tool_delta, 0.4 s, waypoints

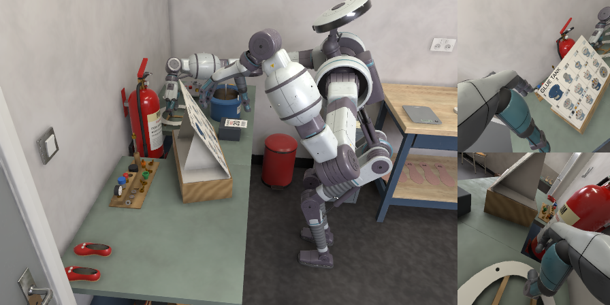R -274 927 1742, 1 100 -4, -14 -4 -99, 28, tips 24 24 133, 25 92 135, 9 54 93. L 7 542 1090, 0 100 0, 97 0 -24, 119, tips 21 14 152, 30 -130 154, 6 -130 154. Base. Camera 1006, 2 56 83, 100 -3 0

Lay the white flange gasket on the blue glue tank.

R489502568501498493501t500500500i500500500m500500500 L500501499500500500500 B500500500
